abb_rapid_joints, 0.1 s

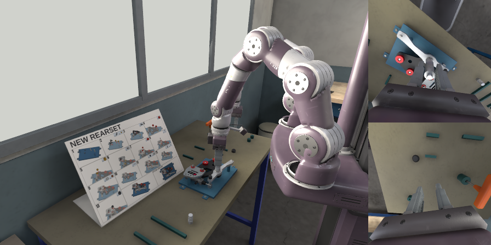R joints 30 15 37 105 0 23 60, 340 -350 100, 0 0 -100, 100 0 0, 33. L joints -34 20 31 105 0 24 42, 343 -3 105, 0 0 -100, -14 99 0, 30. Torso joints 733. Base. Camera 216 825 623, 29 -87 -39, -95 -32 0
T_ROB_R: MoveAbsJ [29.9,14.5,37.3,105.5,0.1,22.7,59.9], vmax, fine, tool0;
T_ROB_R: g_MoveTo 32.6;
T_ROB_L: MoveAbsJ [-34.1,19.6,30.7,105.3,-0.3,24.4,42.5], vmax, fine, tool0;
T_ROB_L: g_MoveTo 30.0;
Set_torso [733.4];
Set_base [0.0,0.0,0.0];

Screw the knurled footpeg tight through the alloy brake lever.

T_ROB_L: MoveAbsJ [-34.0,19.6,30.7,105.2,-0.1,24.6,71.3], vmax, fine, tool0;
Set_base [-0.1,0.1,0.0];
